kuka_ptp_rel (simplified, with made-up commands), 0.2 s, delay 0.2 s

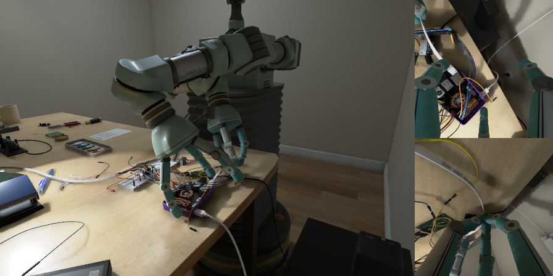R joints 73 -6 -82 90 -152 88 167, 466 238 36, 29 45 -85, 5 87 48, 0, tips 0 -8 148, 9 5 148, -1 6 146. L joints 93 7 -118 37 -133 125 75, 625 265 52, -19 52 -84, 1 85 52, 136, tips 0 76 147, 66 -38 147, -65 -38 147. Torso joints 214. Camera 954 506 279, -77 -56 -31, -58 82 -3

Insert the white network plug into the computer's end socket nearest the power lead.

R: PTP_REL {A1 -0.04, A2 -0.17, A3 0.02, A4 -0.38, A5 0.05, A6 -0.15, A7 -0.13}
R: GRIP(7.3)
L: PTP_REL {A1 -0.02, A2 -0.02, A3 0.01, A4 -0.06, A5 -0.02, A6 0.01, A7 -0.04}
L: GRIP(139.2)
